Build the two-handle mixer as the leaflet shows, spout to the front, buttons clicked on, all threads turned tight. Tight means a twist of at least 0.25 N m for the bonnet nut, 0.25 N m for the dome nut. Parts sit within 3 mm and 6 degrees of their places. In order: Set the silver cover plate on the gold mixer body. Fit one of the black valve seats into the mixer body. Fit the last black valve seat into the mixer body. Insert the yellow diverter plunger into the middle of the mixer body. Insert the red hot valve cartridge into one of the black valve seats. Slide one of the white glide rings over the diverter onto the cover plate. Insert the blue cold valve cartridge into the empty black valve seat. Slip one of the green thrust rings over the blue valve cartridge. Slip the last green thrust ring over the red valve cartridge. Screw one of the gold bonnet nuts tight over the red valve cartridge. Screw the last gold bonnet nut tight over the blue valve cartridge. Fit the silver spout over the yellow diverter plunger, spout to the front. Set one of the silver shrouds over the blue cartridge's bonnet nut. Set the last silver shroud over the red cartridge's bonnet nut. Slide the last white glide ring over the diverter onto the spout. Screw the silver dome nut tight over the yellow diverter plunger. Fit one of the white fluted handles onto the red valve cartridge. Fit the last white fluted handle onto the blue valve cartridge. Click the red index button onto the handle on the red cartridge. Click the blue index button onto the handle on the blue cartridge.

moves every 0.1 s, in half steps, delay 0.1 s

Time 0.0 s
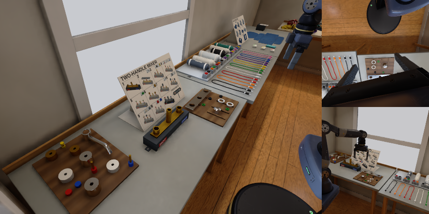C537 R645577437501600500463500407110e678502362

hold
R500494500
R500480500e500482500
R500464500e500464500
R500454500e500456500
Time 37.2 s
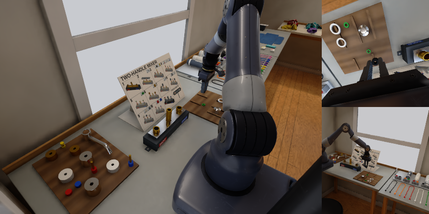C537 R563632461500600500441500419020e561519399

R420490439
R419494437
R421498437
R424504440
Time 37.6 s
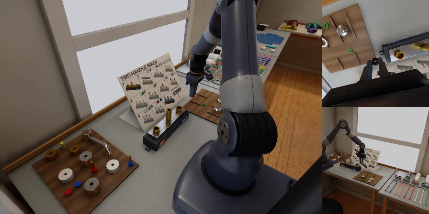C537 R545631447501600500441500419020e551511391

R429512445
R442524456
R462530468
R481528482
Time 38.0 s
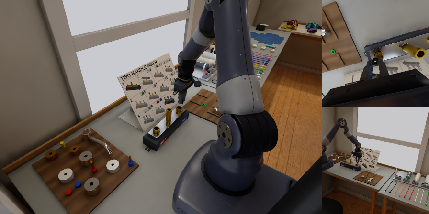C537 R531635437501600500441500419020e543508387

R495520495
R500512500
hold
hold
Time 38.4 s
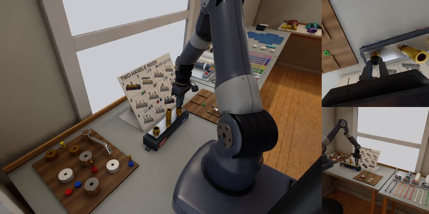C537 R529639435500600500441500419020e541511389

hold
hold
hold
R502500500
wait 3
R501500498
R501502498
R501504498
R500504500
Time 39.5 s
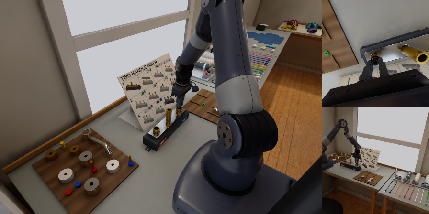C537 R529639435500600500441500419020e541511389

R500504500
R500504498
R501504498
R502504500
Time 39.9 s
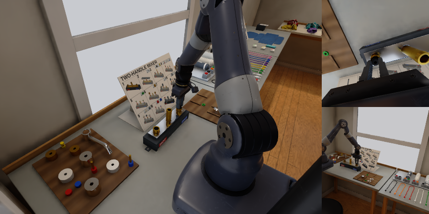C537 R529640435500600500441500419020e541511390

R502504500
hold
hold
R500496500
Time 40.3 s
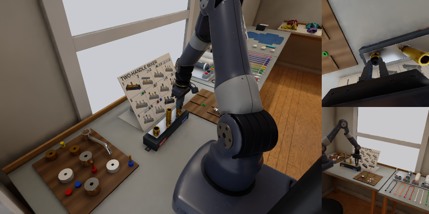C537 R529641435500600500441500419020e541512390

hold
hold
hold
R502500500500500500513
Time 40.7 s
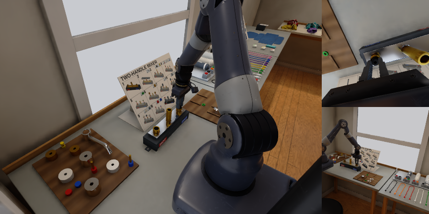C537 R529640435500600500441500419020e541512390

hold
hold
hold
R500498498
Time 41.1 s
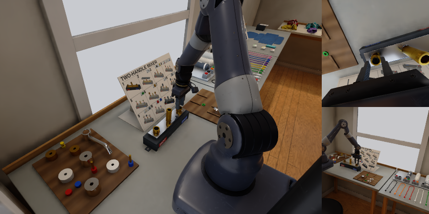C537 R529640436500600500441500419033e541512390

R500488498
R499474496
R482456486
R458444471500500500497
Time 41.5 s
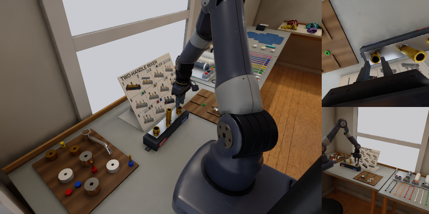C537 R529637435500600500441500419033e541510388

R434448456
R420462447
R413476445
R409482446
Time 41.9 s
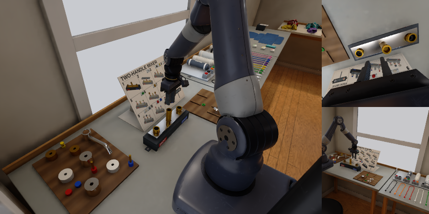C537 R513627425501600500441501419030e536503378

R406490444
R407494446
R405496449
R404500451
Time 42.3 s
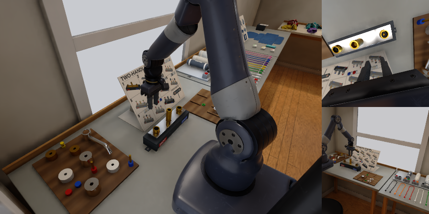C537 R493625414501600500441501419030e527502370

R402504451
R402504453
R403506455
R403510457
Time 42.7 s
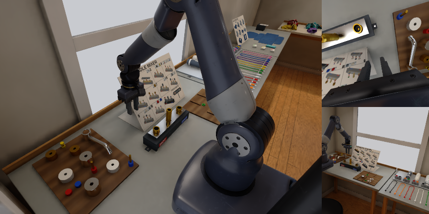C537 R471626403501600501441501419030e516505366

R402512460
R400512462
R401514464
R401516464
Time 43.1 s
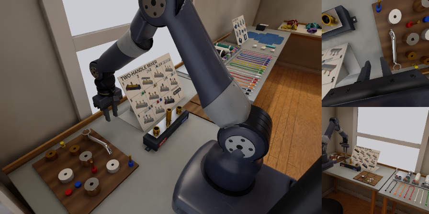C537 R448628395501600500441501419030e503512363

R401518466
R400522468
R400524470
R401526472
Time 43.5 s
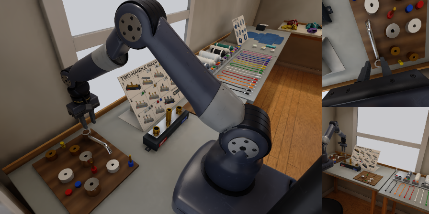C537 R426633388501600500441501419030e490523360

R404532476
R408538477
R420540482
R437540486
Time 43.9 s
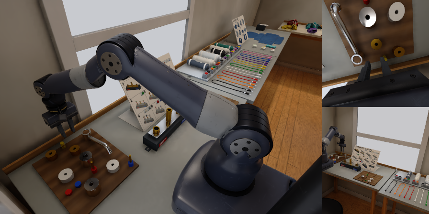C537 R404641382501600500441501419030e477543358

R459536493
R481530496
R494516499
hold
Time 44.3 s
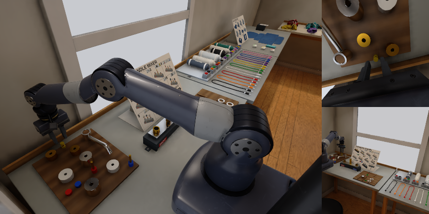C537 R396649381501600500441501419030e471559357

R502498501
hold
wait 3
R504498501
hold
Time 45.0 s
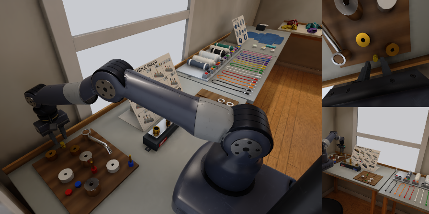C537 R396649381500600501441501419030e471559357

hold
R502508501
R500520502
R500522502
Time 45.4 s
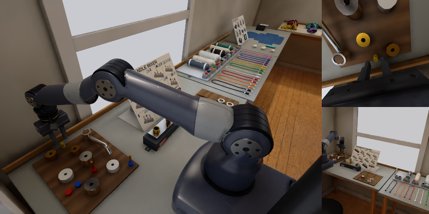C537 R396650381500600501441501419030e471560357

R502518501
R502512501
R502508501
hold
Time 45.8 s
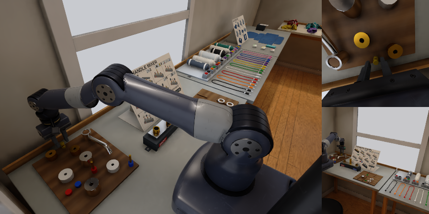C537 R396654381501600500441501419030e471563357

hold
R502498500500500500477
hold
hold
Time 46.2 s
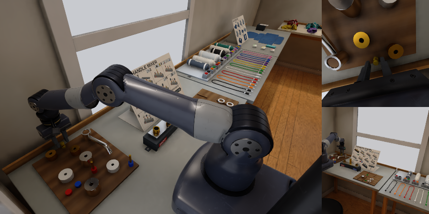C537 R396655381501600501441501419028e470564357

hold
hold
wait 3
R502482501
R506462501
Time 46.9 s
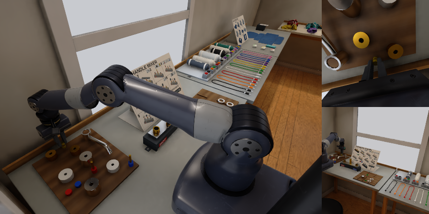C537 R396655381501600501441501419014e470564357

R520440506
R540428511
R564426520
R582438524
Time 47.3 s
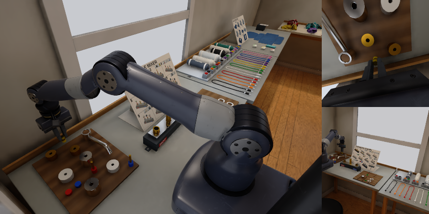C537 R400644382500600501441501419014e474551358

R591446528
R595454527
R597460528
R597464528
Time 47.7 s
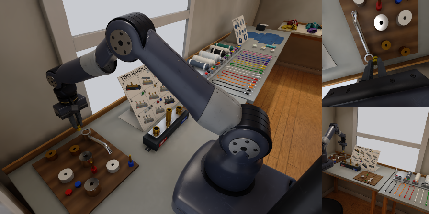C537 R419632388500600500441500419014e486529360

R600466530
R600468530
R602470529
R602472529
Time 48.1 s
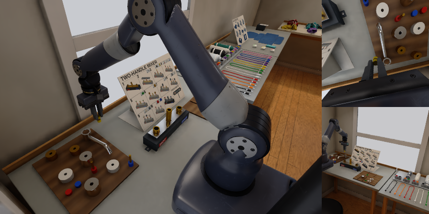C537 R441624394500600500441500419014e499515361

R602474531
R602478529
R602480529
R602480529
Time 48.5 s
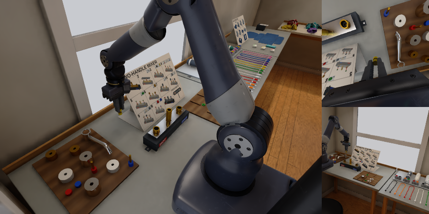C537 R463619400500600500441500419014e514505362

R602484529
R604486531
R604490531
R602494531
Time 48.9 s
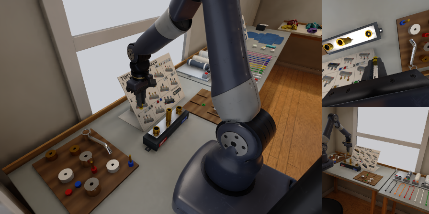C537 R486616407500600500441500419014e527499362

R600500532
R595506529
R577518523
R557528515
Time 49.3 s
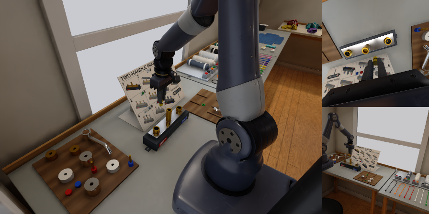C537 R507616413500600500441500419014e537496363

R531530509
R509524502
R500512500
R500502500
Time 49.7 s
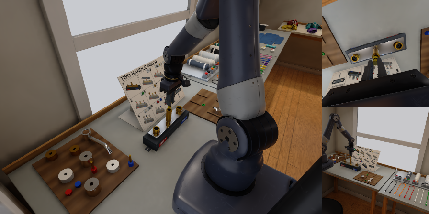C537 R515622415500600500441500419014e538498368

hold
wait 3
R500500498
hold
R500500500
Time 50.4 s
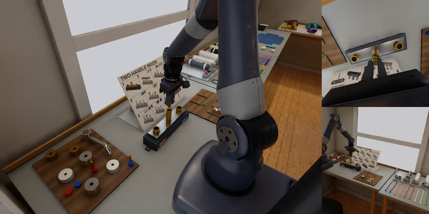C537 R515622415500600500441500419014e538498368

R500500500
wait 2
R500502500
R500504500
R500504500
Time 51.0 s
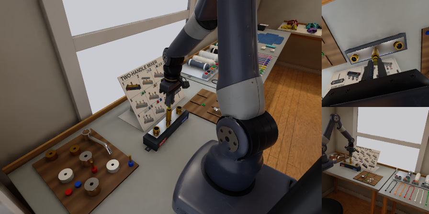C537 R515623415500600500441500419014e538498368

R501504498
R501506498
R502506500
R502506500
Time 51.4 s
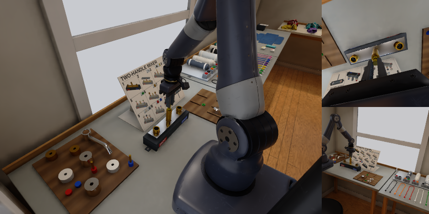C537 R515624415500600500441500419014e537498369

R500506500
R500508500
R500510500
R502510500
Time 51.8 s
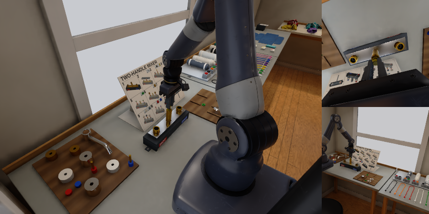C537 R515625415501600500441500419014e537499370

R502510500
R500510500
R500510500
R500508500
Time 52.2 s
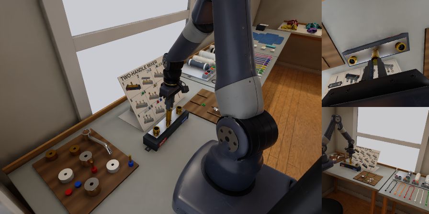C537 R515628415500600500441500419014e536500372

R502506500
hold
R500502500
hold
hold
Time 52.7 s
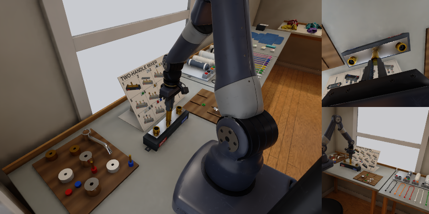C537 R515629415501600500441500419014e535501373

R500500500
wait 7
R500500500500500500514
hold
hold
hold
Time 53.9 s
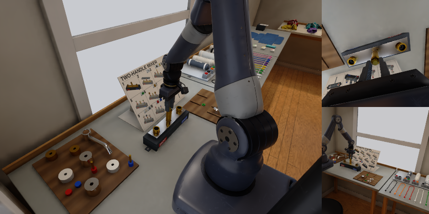C537 R514629415501600500441500419028e535501373

R502496500
R502482500
R499466496
R487452487
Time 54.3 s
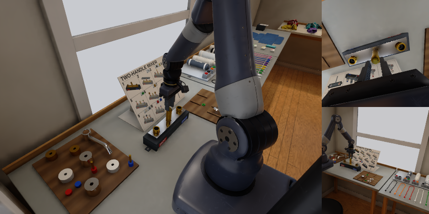C537 R515627415501600500441500419028e536500372

R472448476500500500507
R450458456
R432474440
R424488432
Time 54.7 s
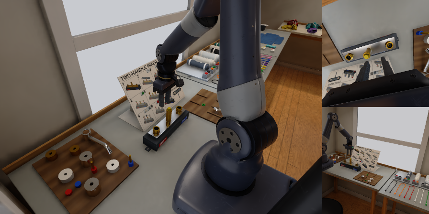C537 R506617408501600500441501419035e537496362

R422498430
R422506432
R423510434
R422514432
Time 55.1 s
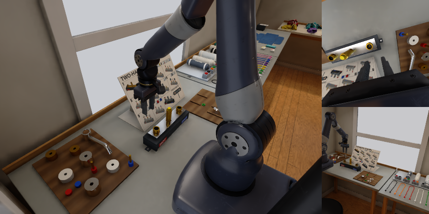C537 R489617393501600501441501419035e530495356

R425516434
R425520434
R425522434
R425524434
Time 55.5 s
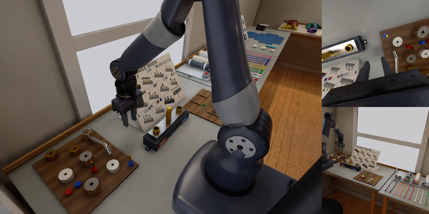C537 R472621379501600501441501419035e520498352

R427528435
R427532437
R428534439
R430536441
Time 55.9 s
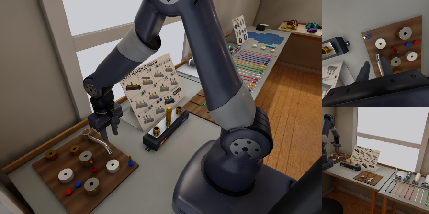C537 R455627365501600501441501419035e508503348

R437540443
R450540454
R463538468
R479532482
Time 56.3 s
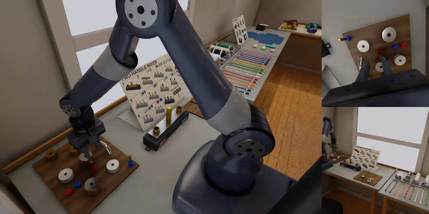C537 R442636353501600501441501419035e495512343

R492522492
R500510498
hold
hold
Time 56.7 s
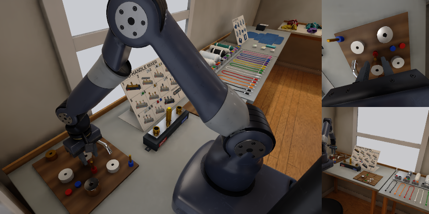C537 R439641352501600500441501419035e491516342

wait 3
R504498501
hold
hold
R502500501
R502514501
R502528501
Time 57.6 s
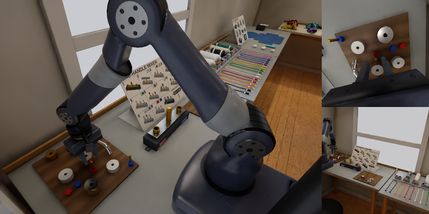C537 R440641352501600500441501419035e491516342

R502540500
R502544500
R502540500
R502534501
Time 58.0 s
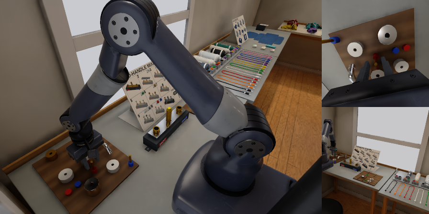C537 R440649352501600500441501419035e487521343

R502528501
R502522500
R502514500
R502508500
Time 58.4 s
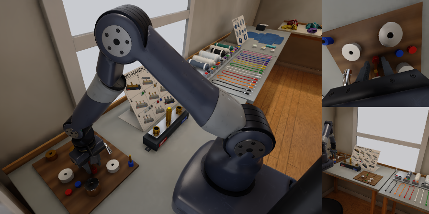C537 R440656352501600500441501419035e483526343

R500504502
hold
hold
R504498499500500500475
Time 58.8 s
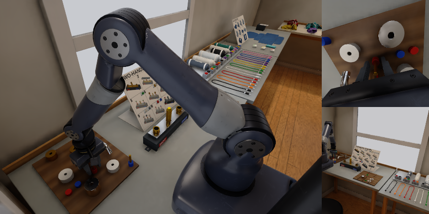C537 R440657352501600500441501419035e483527344

hold
hold
hold
hold
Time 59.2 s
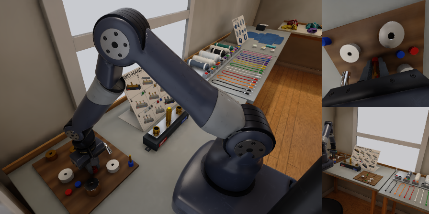C537 R440657352501600500441501419020e483527343

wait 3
R502482501
R503462503
R514440509
R529426518
